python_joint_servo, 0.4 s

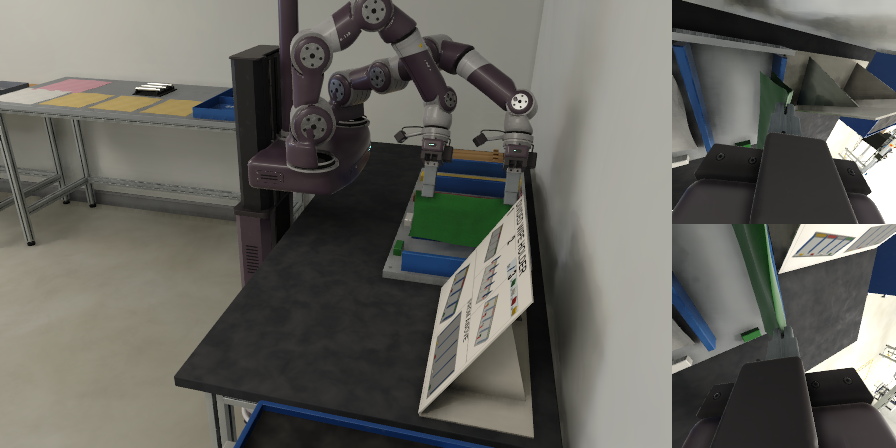R joints -20 0 44 104 -35 49 48, 350 -186 1045, -1 -46 -89, -1 -89 46, 2. L joints -29 69 -19 66 30 54 13, 541 -185 1047, 0 -46 -89, -2 -89 46, 2. Torso joints 778. Base. Camera 455 -1453 1567, -23 87 -44, 97 26 0
right.servo_j([-0.352, -0.007, 0.761, 1.813, -0.604, 0.857, 0.830])
right.gripper.move(0.002)
left.servo_j([-0.514, 1.202, -0.326, 1.149, 0.521, 0.940, 0.222])
left.gripper.move(0.002)
torso.move(0.778)
base.move(0.000, 0.000, 0.000)

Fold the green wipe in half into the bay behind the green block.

right.servo_j([-0.364, 0.020, 0.797, 1.802, -0.660, 0.848, 0.900])
left.servo_j([-0.511, 1.210, -0.311, 1.175, 0.590, 0.891, 0.156])
left.gripper.move(0.000)
